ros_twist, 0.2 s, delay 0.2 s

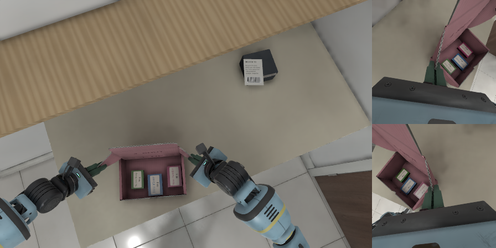R 639 -148 185, 36 44 -82, 78 -62 1, 2. L 628 157 173, 42 -50 -76, -77 -64 0, 2. Base. Camera 538 -114 1069, 24 -2 -97, -4 -100 1

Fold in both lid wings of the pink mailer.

right_twist: {linear: {x: -0.009, y: 0.012, z: 0.001}, angular: {x: 0.01, y: -0.03, z: -0.25}}
right_gripper: {position: 0.000}
left_twist: {linear: {x: -0.017, y: -0.011, z: 0.000}, angular: {x: 0.01, y: 0.02, z: 0.28}}
left_gripper: {position: 0.000}
cmd_vel: {linear: {x: 0.000, y: 0.000}, angular: {z: 0.00}}
